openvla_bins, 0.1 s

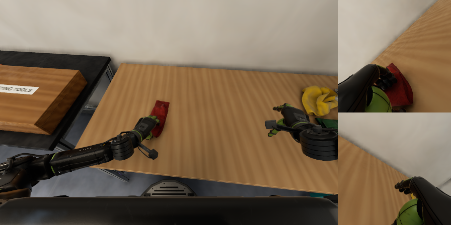R 435 37 531, 16 29 94, 40 -89 21, 96, tips 15 -12 123, 21 105 124, 4 106 125, -12 107 122, -28 105 102. L -73 87 629, 14 30 94, -39 89 -23, 56, tips 15 -11 124, 21 -82 125, 4 -82 125, -13 -83 122, -28 -85 109. Base. Head 0 54. Camera 1389, 0 -58 -81

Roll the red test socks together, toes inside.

128 128 128 128 128 128 254 128 128 128 128 128 128 128 128 128 128 128 128 128 128 128 128 128 128 128 128 128 121 128 123 128 128 130 128 128 129 128 128 128 128 128 128 128 128 128 128 128 128
